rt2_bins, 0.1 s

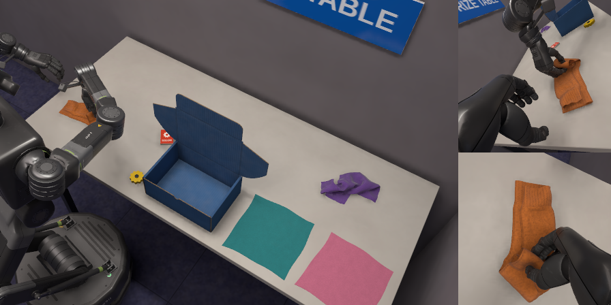R 397 166 835, -11 -53 -84, 17 82 -55, 8, tips 16 37 123, 21 60 125, 4 61 125, -12 56 121, -27 58 109. L 362 390 908, 19 -28 -94, -53 77 -35, 50, tips 15 -14 125, 21 -79 125, 4 -80 125, -12 -80 122, -27 -82 109. Base. Camera -155 -1068 2297, 45 39 -81, 69 -72 4

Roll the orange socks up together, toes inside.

0 129 129 128 131 126 130 255 127 127 128 128 128 128 128 128 128 128 128 128 127 129 128 128 128 128 128 128 128 121 128 128 128 128 128 128 128 128 128 128 128 128 128 128 128 128 128 128
